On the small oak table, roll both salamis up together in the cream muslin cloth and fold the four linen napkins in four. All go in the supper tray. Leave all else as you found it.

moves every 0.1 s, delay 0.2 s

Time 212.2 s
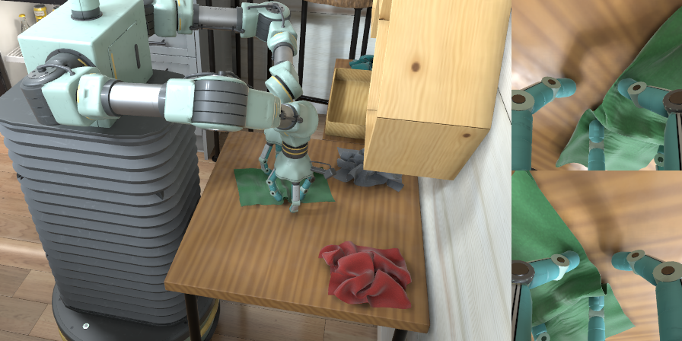C538 R521711486500600500418500443039t500472646i521512645m473515646e481614441 L516711521500600499590500457053t500533646i528484646m468481646e510637590

R498500501 L499501499500500499500t500496500i496502500m504503500
Rt500504500i497498500m503498500 L499501499t500496500i496502500m504503500
R498500501t500504499i497498499m504498499 L499501499t500496500
Rt500504499i497498499 L499501499499500500500t500496500i496502500m504503500
R499499502501500501500t500504499i497498499m503498499 L499501498t500495500
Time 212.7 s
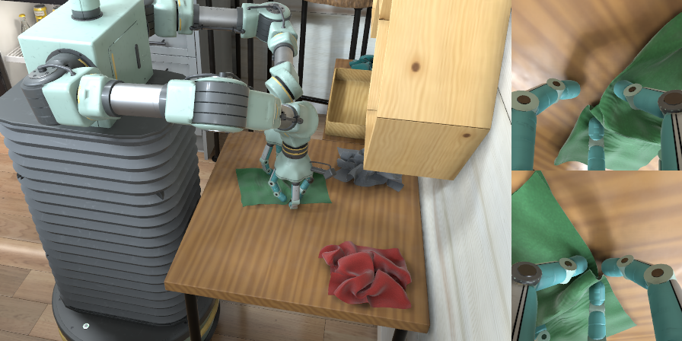C538 R521711487500600501418500443020t500480644i512507643m483510644e481615441 L516711521500600499590499457043t500529646i524486646m473484646e510637590

Rt500503500 Li497502500m504503500
R499499502i498499500m502498500 L498501498499500500500t500495500i497502500
R499499501501500500500t500502500i498499500m502499500 Lt500495500i497502500m504503500
R498499501502500500500t500502500i498499500m502499500 L498501498499500500500i497502500m508505500
R498499501t500503500i497499500m502499500 L499501499499500500500t500495500i497502500m504502500
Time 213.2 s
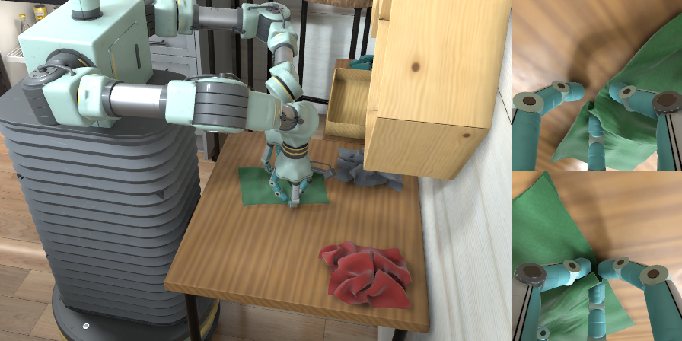C538 R521711487499600502418500443011t500485644i509505642m487508643e481615441 L516711520500600498590499457032t500523646i520488646m477487646e510637590

R499499501502500500500i498499500m502499500 L499501498499500500500t500495500i497502500m504502500
R499499502t500502500i498499500m502499500 L499501499498500500500t500495500i497502500m504502500
R499499502502500500500t500503499i497498499m503498499 L499501499t500495500i497502500
R499499502 L498501499498500500500t500496500i497502500m504503500
R499499502502500500500 L498501498498500500500t500495500i497502501
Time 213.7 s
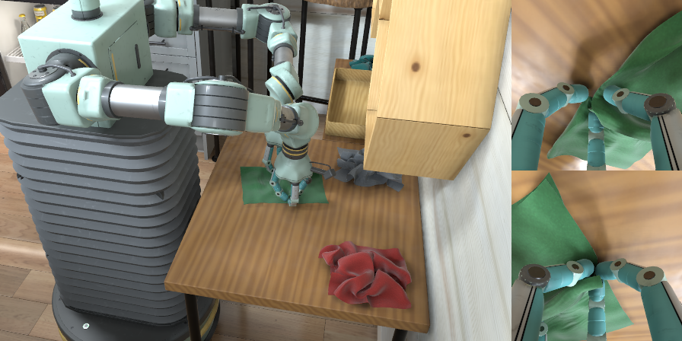C538 R520711488499600504418501443006t500488644i506504642m489506643e481616440 L516711519500600496590498457020t500516646i516491646m483490646e510638590

R499499501502500500500t500502500m503499499 L498501498498500500500i497502501m504503500
R499499501502500500500 L499501498498500500500t500495500i497502500
R499499501502500500500i497498499 L499501498498500500500t500494500i496502500m504503500
R499499501502500500500t500502499 Li495503500m505503500
Rt500503499i496498499m503498499 L498502499t500498499m505503500
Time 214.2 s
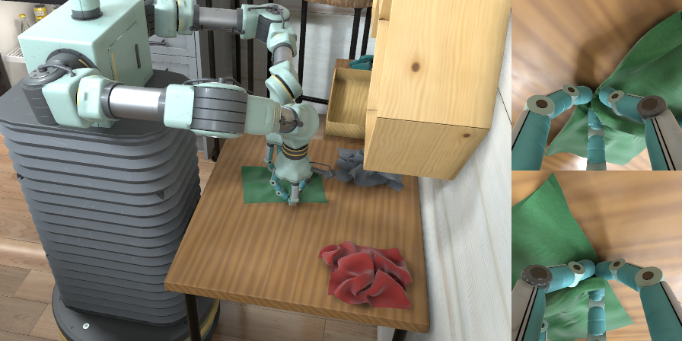C538 R520711489499600507418503443003t500489644i506503642m490506643e481616439 L516710519500600493590497458011t500512647i512493647m487492647e510639592

Li494504499m506504499
Lt500493497i495504497m506504497
Ri496498498m504498499 Lt500489496i491505495m509506494
Rm504498498 Lt500486494i488507492m513508492
Rt500504499
Ri495497498m504498498 Lm512508493
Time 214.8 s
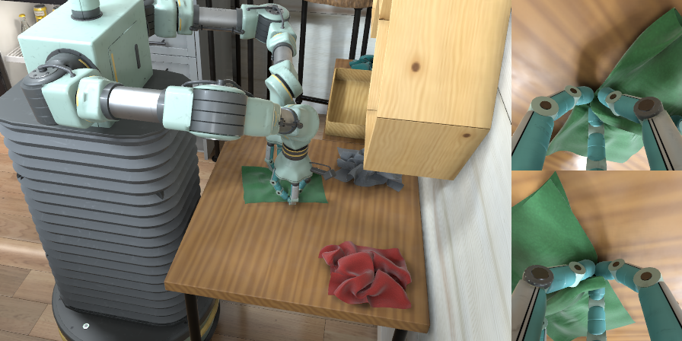C538 R520711489499600509418504443003t500490644i505503643m490505643e480617438 L516710518501600492591496458007t500509648i510493647m489492648e509639592

hold
Rm505497498
Rt500504498
R499499500500499500500t500506497i492495495m508496496 L498502500500499500500t500487494i487509492m514509492
R499497500500496500500t500509496i489494493m510494494 L498500500500496500500t500485492i484510490m517511490
R499495500500493500500m511494494 L498497500500493500500i484511489m517511489
R499492500500493500500 L498494500t500486492
R499489500t500509495i488493492 L498490499500496500500i484509490
R499485500500499499500 L499485500500499499500
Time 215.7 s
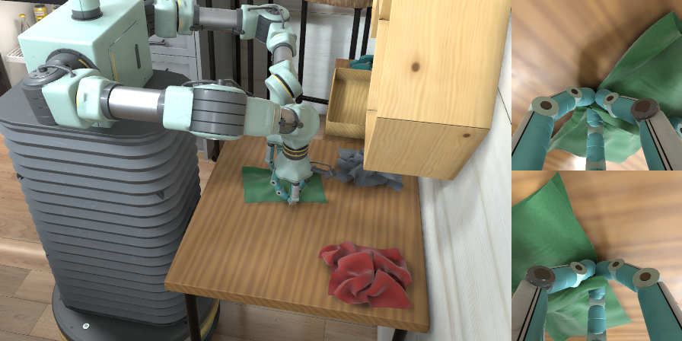C538 R520710489498600509420504440002t500490645i505503644m490506644e480616438 L516710518501600491592496461003t500507647i509495646m491493647e509639592

R499481499500501499500 L499481500
R499478499500503498500 L501478500500502498500
R499475499500503498500 L502475499500503498500
R499472499500504497500 L503473499501504497500
R499471498501505497500 L503471499501504497500
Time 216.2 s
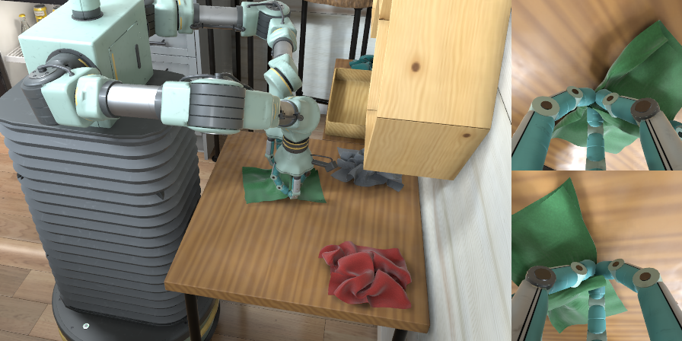C538 R520705489499600509422505438002t500491645i505503644m491505644e479613437 L516705518502600491593495463003t500507647i509495646m491493646e510636593

R499471498501505496500 L504471499501505496500
R499472499501505496500 L504471499500505495500
R499473500500505495500 L504473500500505495500
R499474500500505494500 L504474500501505494500
R499475499500506492500 L505475500501505493500
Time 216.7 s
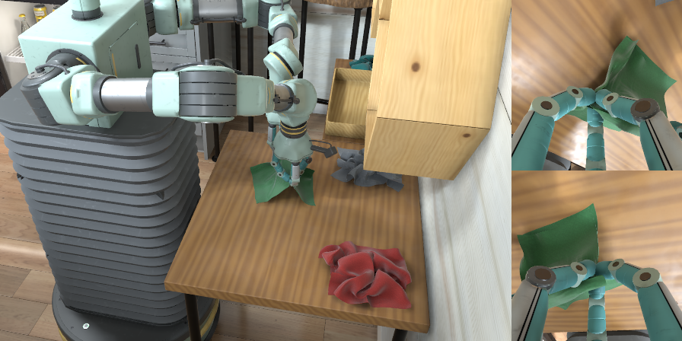C538 R521694488504599509418509443002t500491645i505503644m491505644e476605434 L518694518506599492590491458003t500507647i509495646m491493646e510628592

R500475499500506491500 L505475499502505491500
R500476499499506490500 L505475499501505490500
R500477499499506490500e492480500 L506477499501505489500
R500480499499506490500 L506480499501505490500
R500483499499506490500 L506483500501505490500
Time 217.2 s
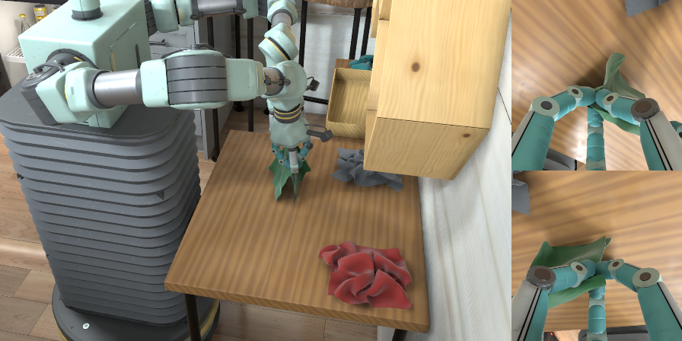C538 R521684488516598508415518450002t500491645i505503644m491505644e473597432 L521684518516598492585482451003t500507647i509495646m491493646e510619592

R500485500499506490500t500509495 L505486499500505491500
R499488499499506491500 L505488499500505490500
R499489500499506491500 L505489499499505491500
R499491500499506492500 L505490499499505491500
R499491500499505491500 L505491500499505491500
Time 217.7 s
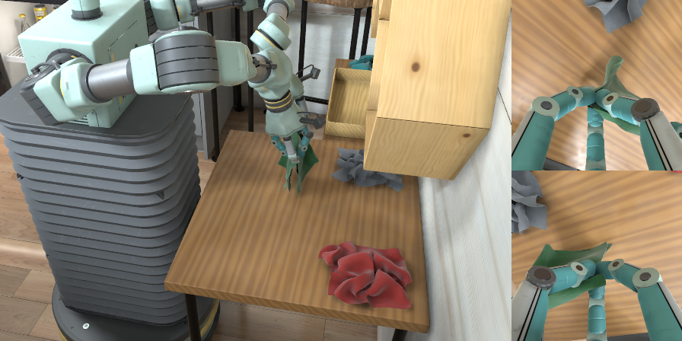C538 R522677488530595505414529457002t500491645i505503644m491505644e469590432 L524677517529595491578471445003t500507647i509495646m491493646e509613592

R499492500499505491500 L505492500499505491500
R499493500499505491500 L505493500499505491500
R499494500499506492500 L505494499499505492500
R499496500499506492500 L505495499499505492500
R499497500499506492500 L504497499499505492500
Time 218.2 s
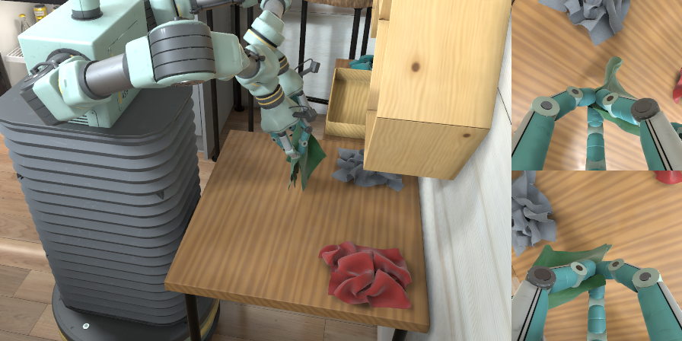C538 R522674487542591500416539463002t500491645i505503644m491505644e468587433 L527674517540591487570461440003t500507647i509495646m491493646e508611594

hold
L500498500499502497500
hold
hold
hold
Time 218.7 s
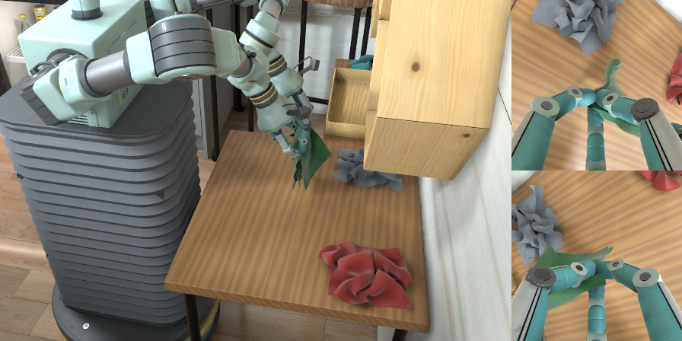C538 R523673487549587496417546468002t500491645i505503644m491505644e468585435 L529673516547587483563454437003t500507647i509495646m491493646e508611595

hold
hold
hold
hold
hold
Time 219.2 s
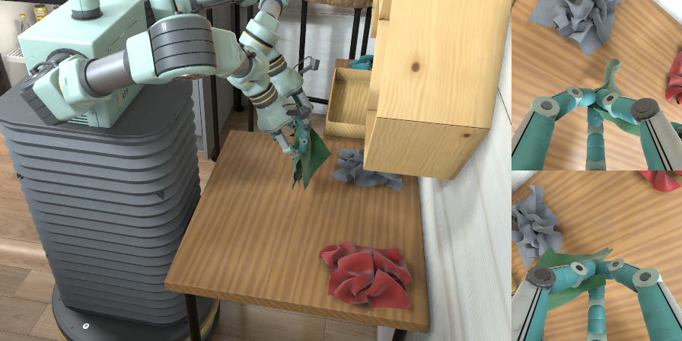C538 R523673487549587496417546468002t500491645i505503644m491505644e468585435 L529673516547586483562453437003t500507647i509495646m491493646e508611595

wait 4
B500504500
B500512500
B500523500
B500533500
B500543500
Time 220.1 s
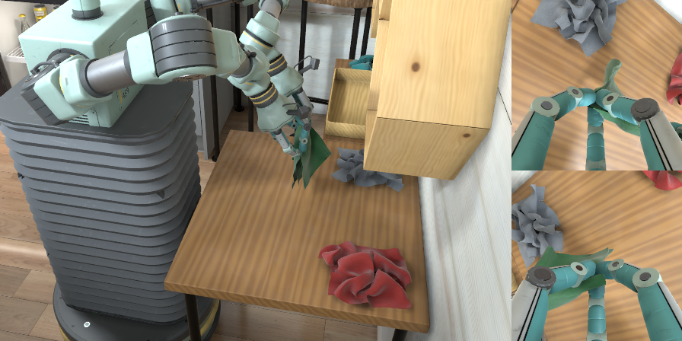C538 R523673489550587497417546469002t500491645i505503644m491505644e469585436 L529673518547586483562454437003t500507647i509495646m491493646e508611597

L500499503 B500551500
B500558500
B500564500
B500568499
B500571499
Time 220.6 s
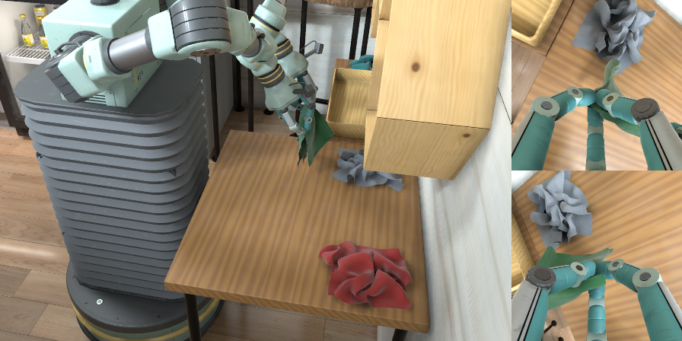C538 R528673513549587496417546468002t500491645i505503644m491505644e473585458 L535673542547586483562454437003t500507647i509495646m491493646e513611618

B500573500
B500574500
B500573500
B500570500
B500566500
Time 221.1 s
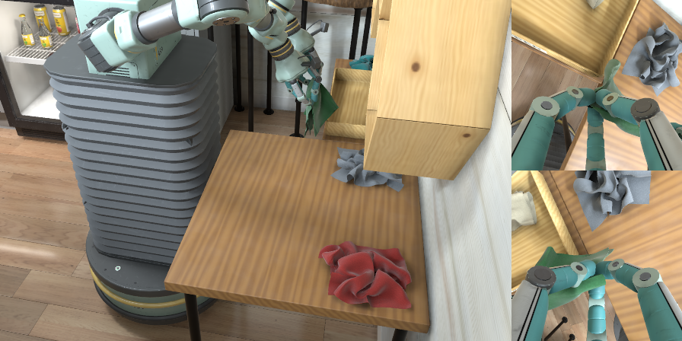C538 R536673548549587496417546468002t500491645i505503644m491505644e481585492 L542673577547586483562453437003t500507647i509495646m491493646e521611653

B500560500
B500553500
B500545500
B500537500
B500527500
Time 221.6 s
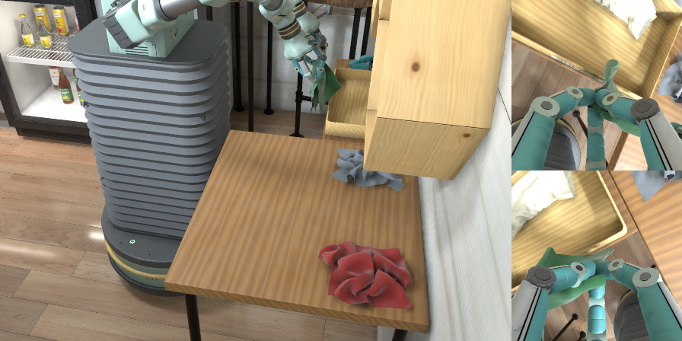C538 R543673579549587496417546468002t500491645i505503644m491505644e488585523 L549673608547586483562453437003t500507647i509495646m491493646e528611684

B500517500
hold
hold
hold
hold
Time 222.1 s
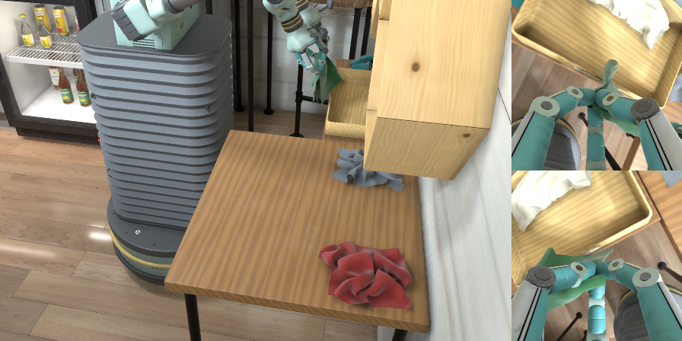C538 R545673589549587496417546468002t500491645i505503644m491505644e490586535 L551673618547586483562453437003t500507647i509495646m491493646e531611696

hold
hold
hold
hold
hold
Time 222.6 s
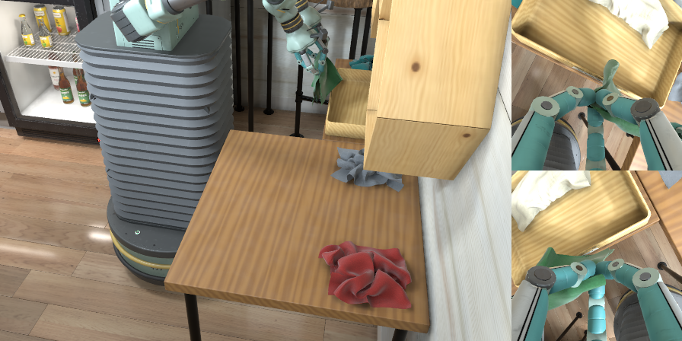C538 R545673588549587496417546468002t500491645i505503644m491505644e490585535 L551673617547586483562453437003t500507647i509495646m491493646e530611696

hold
R496501508500500499500 L496501508
R494502516 L494503516500500499500
R492504523500500498500 L492505523
R492505524 L493505524
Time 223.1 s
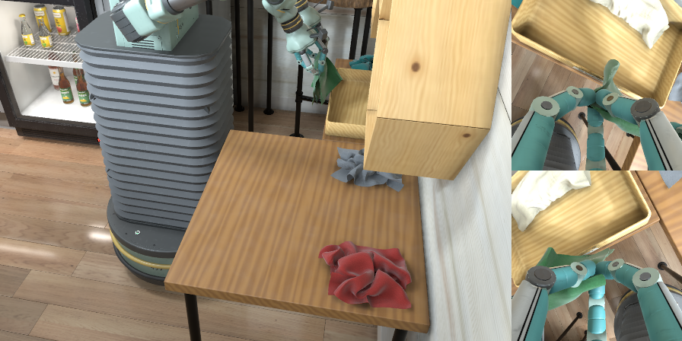C538 R545673589550587496417546468002t500491645i505503644m491505644e490585536 L551673618547586483562454437003t500507647i509495646m491493646e530611696

R493506524 L494506523500500499500
R495507522 L495507522
R497507520500500499500 L497507520500500499500
R499508519 L498508519
R500509518 L500509519
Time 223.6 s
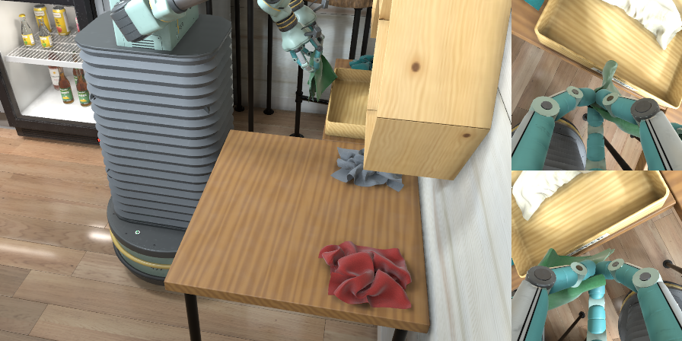C538 R542676597551586496418547468002t500491645i505503644m491505644e495587543 L549676626548586483562453437003t500507647i509495646m491493646e529613705

R502510518500500499500 L502510519500500499500
R503511519499500499500 L504511518501500499500
R504512519 L505512518
R505513518e510511523 L505513517501499499500
R505513515499501499500 L505513516501499499500
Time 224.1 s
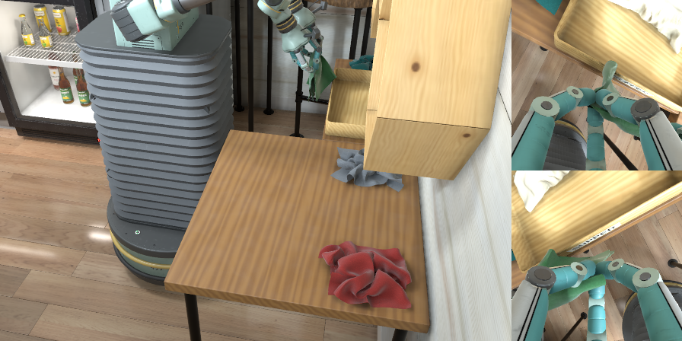C538 R543681606552585495418548468002t500491645i505503644m491505644e499590551 L550680635549585483561452437003t500507647i509495646m491493646e526616713

R505512512 L505511512
R505510509 L505509509501500498500
R507507504500500499500 L506507505500500498500
R508505501500500498500 L508505502500500498500
R512503499499500497500 L513504499499500498500
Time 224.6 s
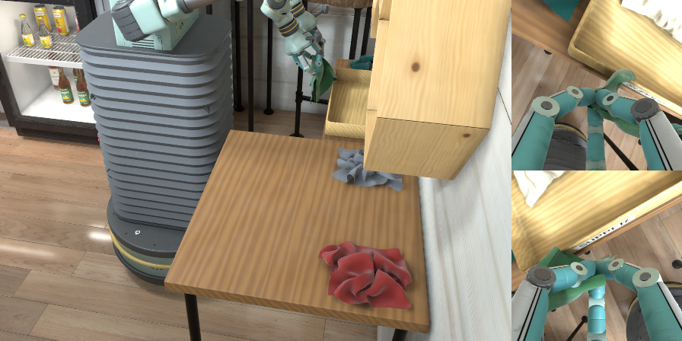C538 R546686612553585494418548468002t500491645i505503644m491505644e503594559 L553686641551585484561452437003t500507647i509495646m491493646e525620718

R516503498499500497500 L517503498499500497500
R520502497499500497500 L520502497499500497500
R522502496500500497500 L522502496500500497500
R522502496 L522501495500500497500
R522503495500500498500 L522502495
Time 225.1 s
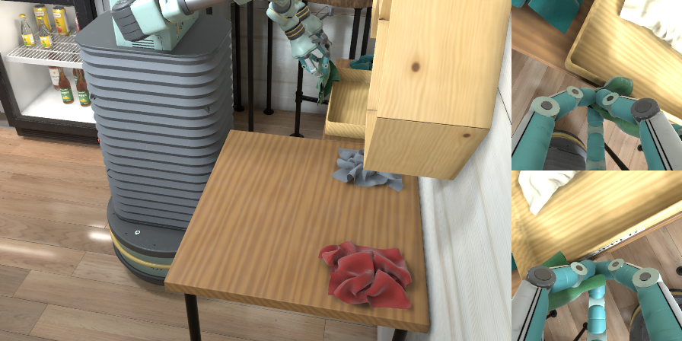C538 R553688611555583493420551468002t500491645i505503644m491505644e504597561 L559688641553583483559449437003t500507647i509495646m491493646e524623719

R521502495 L521502495e503503494
R520503495 L520503495e504503491
R519503495 L519503495
R519503495 L519502495
R520503495 L520503496
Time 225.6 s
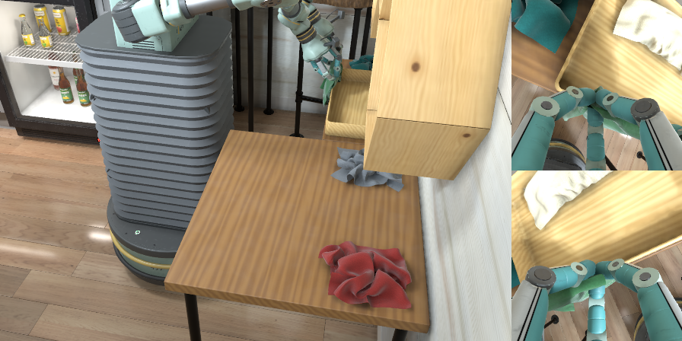C538 R562690610557582493421552468002t500491645i505503644m491505644e505601560 L568690639555582483558448437003t500507647i509495646m491493646e526624716

R519504495 L520503495
R520504496 L520504495
R520504495e504511504 L520503495
R520504495 L519504495
R519503495 L518503495
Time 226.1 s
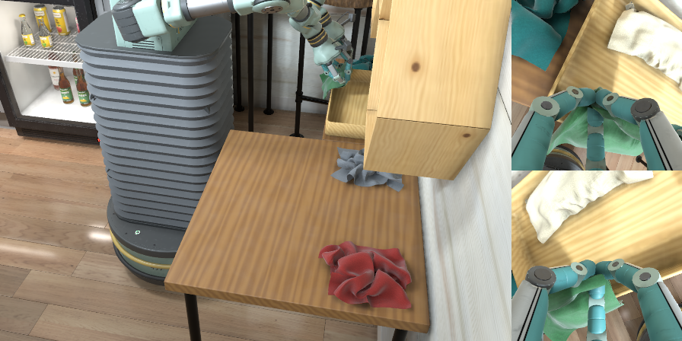C538 R570691608557582493421552468002t500491645i505503644m491505644e506605560 L577691637555582483558448437003t500507647i509495646m491493646e527626713

R513503497 L513503496
hold
R501499499
hold
L498498500
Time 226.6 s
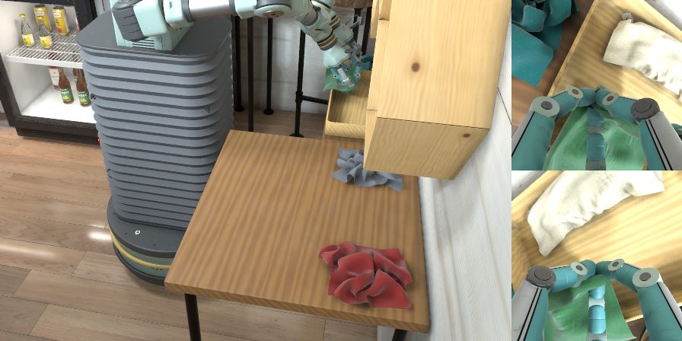C538 R577693606557582493421552468002t500491645i505503644m491505644e507608561 L583693635555582483558448437003t500507647i509495646m491493646e528627710

hold
hold
hold
R499498498
hold
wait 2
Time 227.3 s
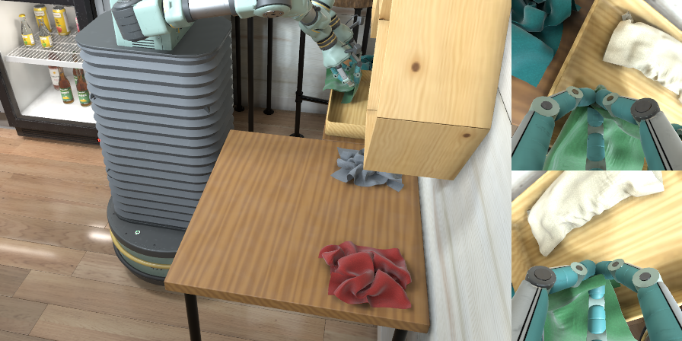C538 R577693606557582493421552468002t500491645i505503644m491505644e507608561 L583693636555582483558448437003t500507647i509495646m491493646e528627710

hold
R504501498 L505501498
R510503497 L511503497
R515506496500500501500 L515505496500500501500
R516507496 L516506496
R515507496501500501500 L515506496500500501500
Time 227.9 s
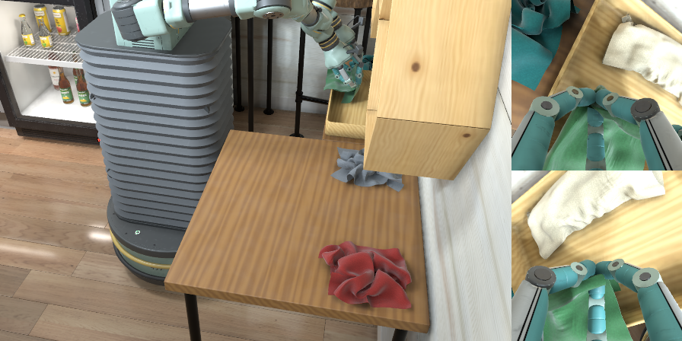C538 R578693606557582493421552468002t500491645i505503644m491505644e507609561 L584694635555582483558448438003t500507647i509495646m491493646e528628709

R513507496501500501500 L514507496500500501500
R513506497501500501500 L513507496500500501500
R512507497500500502500 L512507496501500502500
R511508497500500502500 L512508497501500502500
R511508497500500502500 L511508497501500502500
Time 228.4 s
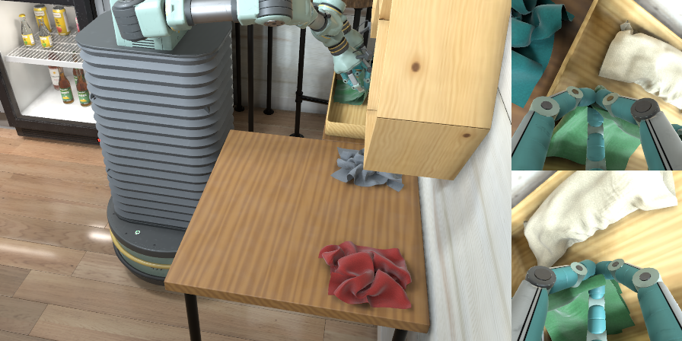C538 R585697604555583493420551468002t500491645i505503644m491505644e509615563 L592697634553583483559449437003t500507647i509495646m491493646e530631705

R510509497501500502500 L510509498500500502500
R509509497501499503500 L509508498500500503500
R508510497501499504500 L509509498501500503500
R508510498501500504500 L508509497501500504500
R508510498501500504500 L507510497501500504500
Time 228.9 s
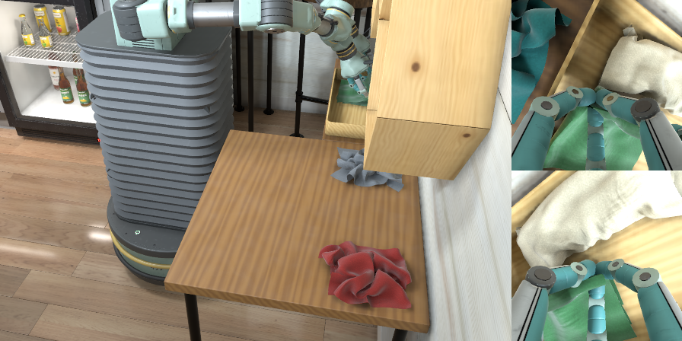C538 R590701603552585494418548468002t500491645i505503644m491505644e509621565 L596701633550585484561452437003t500507647i509495646m491493646e531633701

R506510498501500504500 L506510498501500504500
R503506498 L504507498
hold
R499499499
Lt500490494i489506493m511508493
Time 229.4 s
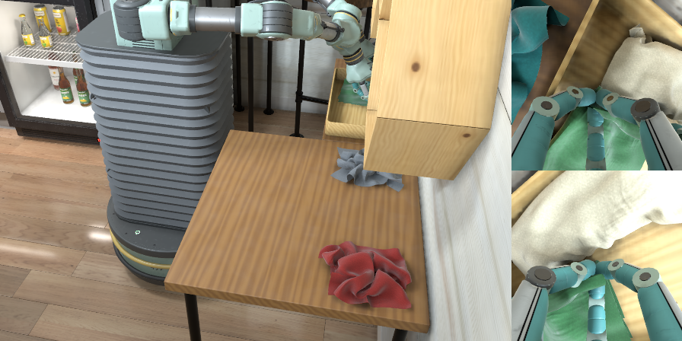C538 R593706603547588495416543468002t500491645i505503644m491505644e510627569 L599706632546588485564456436003t500507647i509495646m491493646e532635696

Lt500493496i493504496m507506496
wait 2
R500498498499500499500 L501497498
R502497497 L502496497501500498500
R503496496498501498500 L504496496501500497500
R504495496498501497500 L505496496501500496500
R504496496498501496500 L505496496500500496500
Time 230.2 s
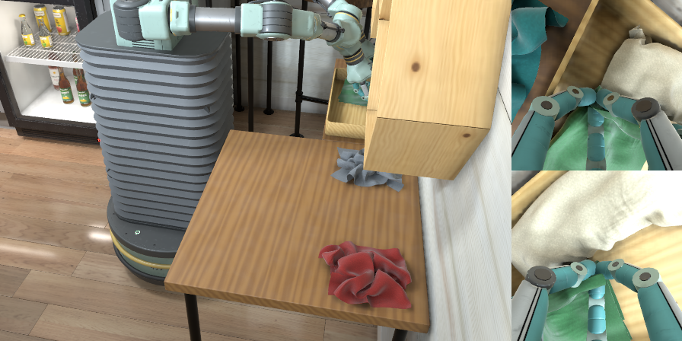C538 R594706602547588495416543468002t500491645i505503644m491505644e510628570 L600706632546588486564456436003t500508647i509496646m491493647e532635695

R505496496499500496500 L505496496499500496500
R505497496499500495500 L506496496499500496500
R505497496499500495500 L506497497499500496500
R503498497
R501498498500500498500 L501498498500500498500
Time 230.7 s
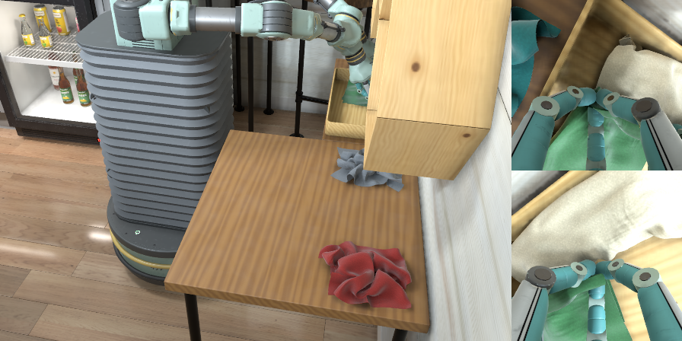C538 R596705601551585492418546468002t500491645i505503644m491505644e510628570 L603705630550585485561453436003t500508647i509496646m491493647e532636693

R499498499
L499498499
hold
hold
hold
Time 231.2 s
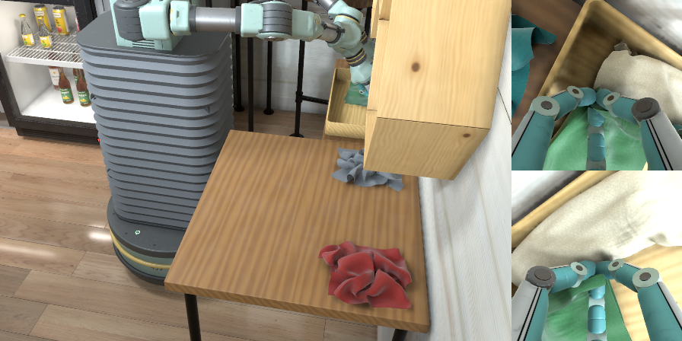C538 R598705600554584492419549467002t500491645i505503644m491505644e510628570 L604704630552584485560451436003t500508647i509496646m491493647e532636693

hold
hold
R497498499
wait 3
R499498499 L499498499500500499500
R499497499500500499500i488493493 L499497499t500495497i495502497m505504497
R500496499500500498500i489494493 L500497499499500498500t500501499i499500500m502502499
R500496498499500497500t500508496 L501496499499500497500t500505500i502498501m498500500
R501495498499500496500t500505497i493496496m507496496 L502496499499500496500t500507500i503497501m497500500
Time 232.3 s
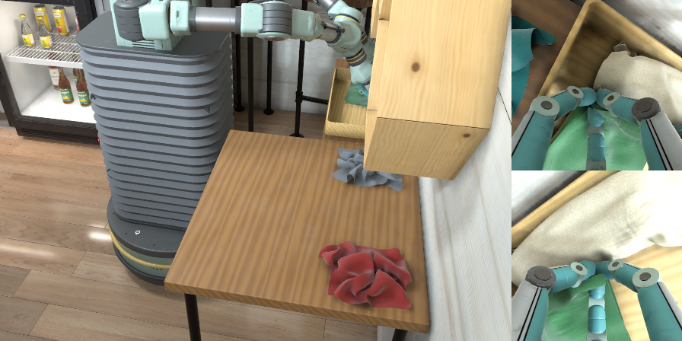C538 R598704600554584492419549467002t500491645i505503644m490505644e510628570 L604704629553584485560451436003t500508647i509496646m491493647e532636693

R501496498499500496500t500498500i502501500m501500500 L502495498500500496500t500506500i504496501
R502495498499500495500t500494501i508505502m496502502 L502495498499500496500t500505500i504497500m496499500
R503495498499500495500t500491502i511507503m494504503 L503495498499500495500i503498500m497498500
R504494498499500494500t500493502i510507503m493504503 L505494498499500494500t500503500i503498500m497498500
R505494498499500494500t500495501m495503501 L506494499499499494500t500503500i503498500m497498500
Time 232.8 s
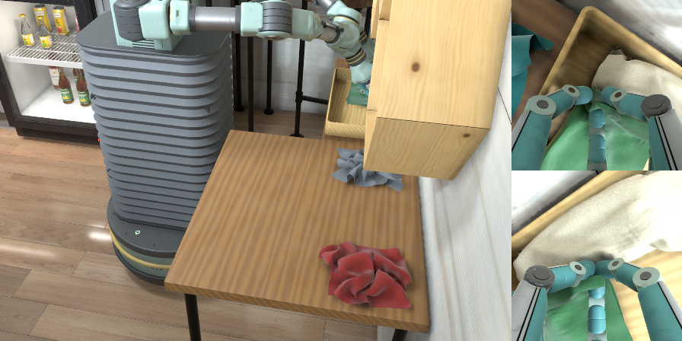C538 R599703600558581491422552467005t500489645i507503644m490506644e510627569 L606703629557581484557448437013t500515647i513493647m487493647e532637694

R505493497499500494500 L506493499499499494500
R505493497499500494500i501501500 L506493499499500493500
R506492497499500493500 L506492498499500493500
R506492497499500492500 L507492498498500492500
R507491497499501491500 L507491498498500492500
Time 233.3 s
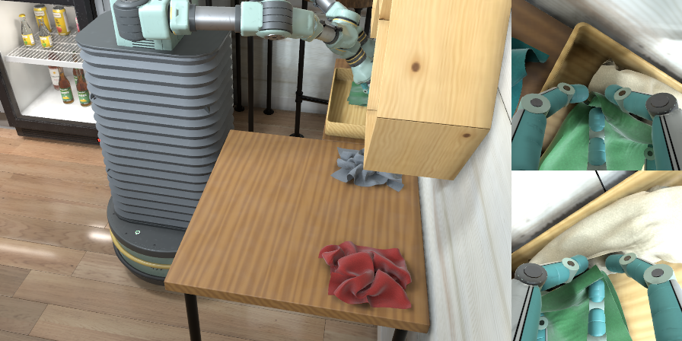C538 R602701599564576489426558466023t500481647i517510647m483510646e510627569 L608701629563576483553442438021t500519647i516490647m484491647e532638694

R506491497498501491500t500499500 L507491498498500491500t500501500i501500500m499499500
R505490497498500492500 L505490499499500492500
R503490498499500494500i501500500m499501500 L503489499499500494500i501499500e501500498
R499489499 L500489500t500501500e501496499
R495489499t500499500i501501500 L496488501t500501500i501499500m499500500
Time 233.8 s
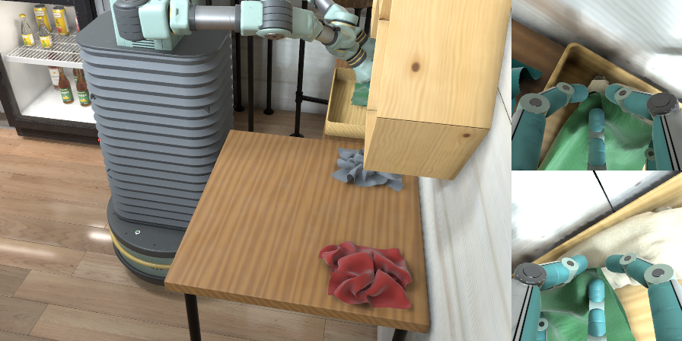C538 R605698598572568487433565465023t500480647i517510647m483510646e510626570 L612698628571568481546435440023t500520647i517490647m483490647e531639695

R489488500 L490489503
R485488501t500498500i502501500m499501500 L486488504t500502500i502499500m498499500
R482489503 L483489506m499499500
R481490503t500498500m498501500 L482490506t500502500i502499500m498499500
R480492502 L481492506
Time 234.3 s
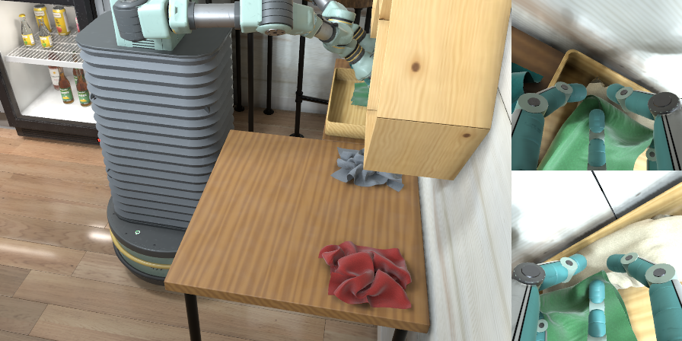C538 R604694598574566487435567465026t500479647i518511647m482511646e510622567 L611694629573566481544433440026t500521647i518489647m482490647e531637698

R479493502500500501500t500498500i502501500m498501500 L481493506t500502500i502499500m498499500
R479494502500500502500 L480494506500500501500
R478494502500500503500t500498500i502501500m498501500 L479494507501500502500t500502500i502499500m498499500
R477494502501500503500 L478494508501500504500
R475495502501500504500t500498500i502501500m498501500 L477495509501500504500t500502500i502499500m498499500
